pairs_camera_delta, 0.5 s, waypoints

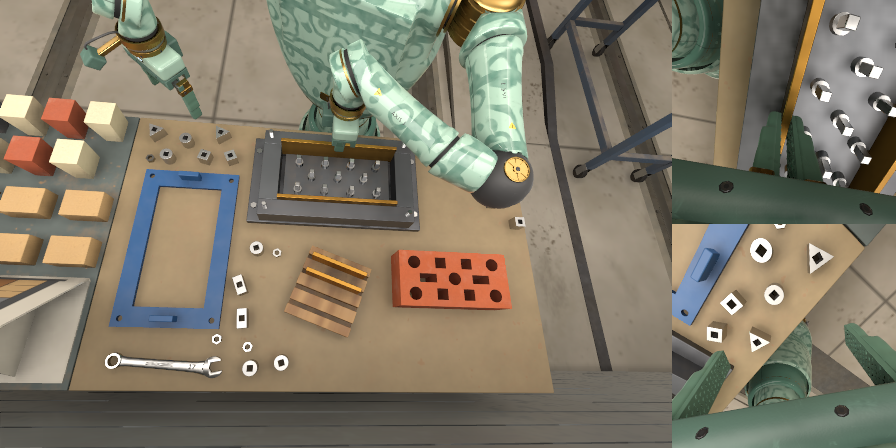R -328 -263 639, -10 32 94, -76 -64 13, 110. L 8 -181 707, -11 32 94, -2 95 -33, 8. Base. Camera 691, 10 -32 -94

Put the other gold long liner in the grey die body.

R: position x=-1 y=-1 z=+0 | L: position x=-2 y=+4 z=+13 rotation rx=+0.2 ry=+0.0 rz=-0.1 grip=-8 | base forward=+0 left=+0 turn_left=+0.0
